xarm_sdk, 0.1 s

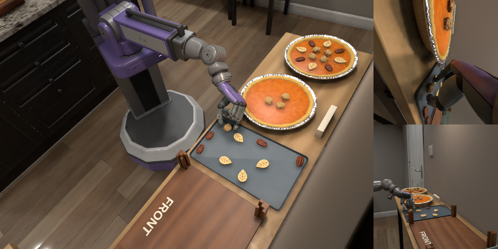R 690 108 864, 37 -64 -67, 86 50 0, 18, tips 15 22 122, 15 73 123, 7 36 87, -8 31 78, -18 32 70. Base. Camera 1094 -153 1543, -57 17 -80, 49 85 -17
arm.set_servo_cartesian([690.2, 107.9, 864.4, -179.9, 48.0, 120.2])
arm.set_gripper_position(163)
arm.move_thumb(14.8, 21.8, 121.9)
arm.move_index(14.9, 73.4, 123.2)
arm.move_middle(6.6, 36.1, 86.7)
arm.move_ring(-8.3, 31.3, 77.8)
arm.move_little(-18.4, 32.3, 70.1)
base.move(0.0, 0.0, 0.0)

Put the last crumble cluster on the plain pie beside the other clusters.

arm.set_servo_cartesian([689.8, 107.8, 857.5, -179.8, 47.9, 120.3])
arm.move_thumb(14.9, 21.8, 121.9)
arm.move_index(14.9, 73.6, 123.1)
arm.move_middle(6.6, 36.2, 86.8)
arm.move_ring(-8.3, 31.3, 77.5)
arm.move_little(-18.0, 32.6, 70.1)
base.move(0.1, 0.0, 0.0)
